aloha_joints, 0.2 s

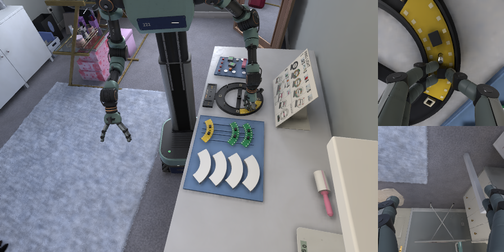R joints -13 10 101 9 -54 -88, 470 -290 137, 55 0 -83, 0 100 0, 126, tips 0 -75 146, 12 74 147, -12 74 147. L joints -37 38 90 37 -53 -157, 173 462 26, -2 2 -100, 93 38 -1, 9, tips 0 14 145, 12 -12 146, -12 -12 146. Torso joints 880. Base. Camera 1205 204 1121, -63 -8 -77, -3 100 -8
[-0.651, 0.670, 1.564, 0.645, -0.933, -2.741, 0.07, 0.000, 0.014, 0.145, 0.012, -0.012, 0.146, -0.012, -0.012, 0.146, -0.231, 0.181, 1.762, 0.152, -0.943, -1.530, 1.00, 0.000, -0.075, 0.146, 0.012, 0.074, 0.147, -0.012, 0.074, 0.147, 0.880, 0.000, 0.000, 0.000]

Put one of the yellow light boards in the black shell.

[-0.648, 0.669, 1.561, 0.645, -0.934, -2.743, 0.10, 0.000, 0.016, 0.145, 0.012, -0.014, 0.147, -0.012, -0.014, 0.146, -0.231, 0.181, 1.762, 0.152, -0.944, -1.530, 1.00, 0.000, -0.075, 0.146, 0.012, 0.074, 0.147, -0.012, 0.074, 0.147, 0.880, 0.000, 0.000, 0.000]
